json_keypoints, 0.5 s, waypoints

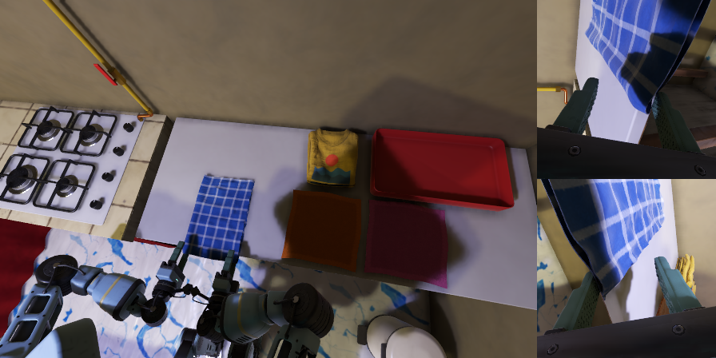R 464 -90 25, 93 2 -38, 38 -1 93, 57. L 465 93 23, 92 0 -38, -38 0 -92, 57. Base. Camera 455 -314 898, 33 16 -93, 16 -98 -11
{"right": {"points": [352.9, -92.1, 70.5, 449.5, -89.6, -10.5, 478.6, -90.3, 61.2]}, "left": {"points": [354.5, 92.8, 68.7, 450.8, 92.8, -12.7, 480.2, 92.6, 58.9]}, "base": [0.0, 0.0, 0.000]}

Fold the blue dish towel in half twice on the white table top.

{"right": {"points": [351.5, -91.9, 64.5, 450.3, -89.4, -10.9, 474.9, -90.0, 49.6]}, "left": {"points": [352.4, 92.4, 61.8, 451.0, 92.5, -14.0, 475.8, 92.3, 46.5]}}
